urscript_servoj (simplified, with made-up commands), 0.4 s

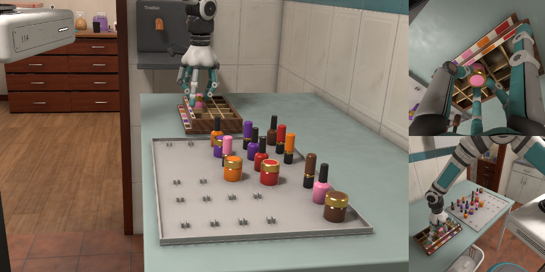R joints -47 50 93 1 37 32, 452 422 81, 0 2 -100, 97 23 0, 33, tips 0 -25 146, 100 -33 140, 15 19 147, -14 19 146, -96 -31 142. Torso joints 858. Base. Camera 569 -847 394, -7 94 -33, 100 9 3
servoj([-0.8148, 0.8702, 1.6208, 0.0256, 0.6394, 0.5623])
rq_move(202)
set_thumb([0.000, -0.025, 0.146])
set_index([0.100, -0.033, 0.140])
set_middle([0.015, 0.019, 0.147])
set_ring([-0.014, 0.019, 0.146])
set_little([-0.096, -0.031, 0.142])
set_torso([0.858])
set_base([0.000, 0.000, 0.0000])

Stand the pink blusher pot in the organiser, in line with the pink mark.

servoj([-0.8127, 0.9124, 1.6070, 0.0309, 0.6072, 0.5546])
rq_move(227)
set_thumb([0.000, -0.017, 0.143])
set_index([0.100, -0.032, 0.140])
set_middle([0.011, 0.013, 0.144])
set_ring([-0.011, 0.015, 0.144])
